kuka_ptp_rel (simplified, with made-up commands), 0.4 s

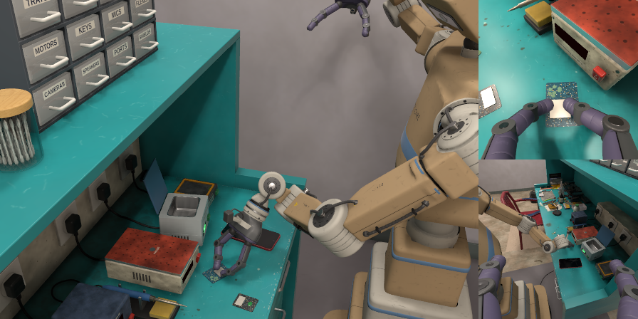R joints 103 67 -44 122 -64 42 -160, 314 -180 496, 21 85 -49, 96 -26 -5, 126, tips 0 -74 146, 0 74 147. L joints 45 8 -79 66 67 -100 141, 492 256 16, 37 54 -75, 81 -58 -1, 11, tips 0 14 145, 0 -13 145. Torso joints 482. Camera 219 1074 830, 23 -83 -51, -96 -28 1

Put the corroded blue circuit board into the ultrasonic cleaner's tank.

R: PTP_REL {A1 -0.02, A2 0.08, A3 0.05, A4 0.07, A5 0.05, A6 0.04, A7 0.05}
L: PTP_REL {A1 4.47, A2 2.45, A3 -5.45, A4 4.56, A5 1.79, A6 -6.69, A7 0.92}
L: GRIP(8.7)
L: SET_thumb({thumb_x 0.0, thumb_y 3.6, thumb_z 1.7})
L: SET_index({index_x 0.0, index_y -6.0, index_z 2.6})
